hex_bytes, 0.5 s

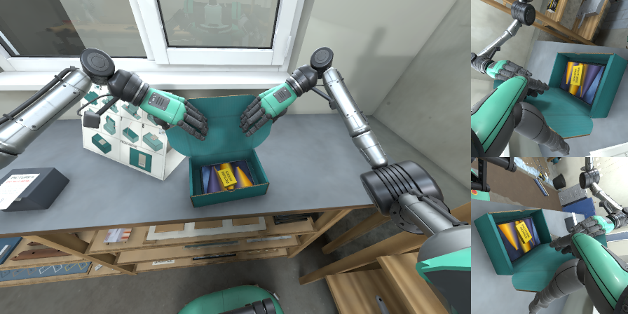R 91 293 426, -30 91 29, -76 -5 -64, 96, tips 15 -15 122, 21 105 125, 4 107 125, -13 107 122, -28 104 102. L -142 289 378, 16 90 40, -96 4 29, 96, tips 15 12 123, 21 -105 124, 4 -106 125, -12 -107 121, -29 -104 102. Base. Head -12 36. Camera 1258, 2 72 70, 100 -3 0

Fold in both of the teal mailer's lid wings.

83492879982D794BD40F57FF8238078008008008008008008008008007F981C7EF8376D17A27D07AB42F0A0800800800800800800800800800800800800800800800800800800800800
